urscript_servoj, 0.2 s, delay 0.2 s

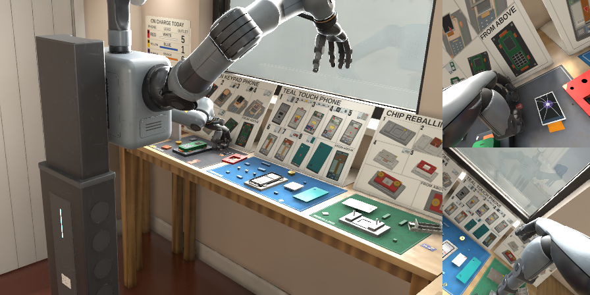R joints 51 133 -31 118 121 -61 18, 466 -421 437, 1 0 -100, 100 0 1, 96, tips 17 -13 122, 29 106 123, 6 107 125, -18 107 121. L joints 46 44 -67 92 24 -63 77, 647 139 0, 1 0 -100, -99 -14 -1, 6, tips 17 -30 108, 25 -62 109, 6 -44 75, -13 -40 67. Torso joints 644. Base. Camera -825 -1159 667, 71 63 -32, 67 -74 3
servoj([0.8897, 2.3134, -0.5449, 2.0534, 2.1095, -1.0718, 0.3126]) # right
rq_move(0) # right
set_thumb([0.017, -0.013, 0.122]) # right
set_index([0.029, 0.106, 0.123]) # right
set_middle([0.006, 0.107, 0.125]) # right
set_ring([-0.018, 0.107, 0.121]) # right
servoj([0.8003, 0.7727, -1.1682, 1.6066, 0.4139, -1.1010, 1.3411]) # left
rq_move(239) # left
set_thumb([0.017, -0.030, 0.108]) # left
set_index([0.025, -0.062, 0.109]) # left
set_middle([0.006, -0.044, 0.075]) # left
set_ring([-0.013, -0.040, 0.067]) # left
set_torso([0.644])
set_base([0.000, 0.000, 0.0000])

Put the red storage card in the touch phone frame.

servoj([0.8890, 2.3124, -0.5443, 2.0528, 2.1088, -1.0722, 0.3129]) # right
servoj([0.8004, 0.7699, -1.1685, 1.6016, 0.4134, -1.0985, 1.3405]) # left
rq_move(250) # left
set_thumb([0.017, -0.035, 0.108]) # left
set_index([0.025, -0.058, 0.109]) # left
set_middle([0.006, -0.044, 0.074]) # left
